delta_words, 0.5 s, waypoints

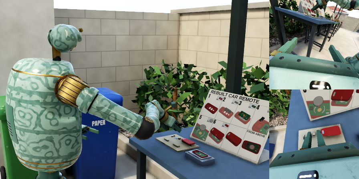R 233 523 1524, 65 64 41, 53 0 -85, 19. L -262 642 1756, 87 7 -50, -50 1 -87, 110. Base. Camera 1476, 0 20 98, 100 -1 0

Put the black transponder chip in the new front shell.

R left 19 down 29 away 55 tipaway 1 tipright 1
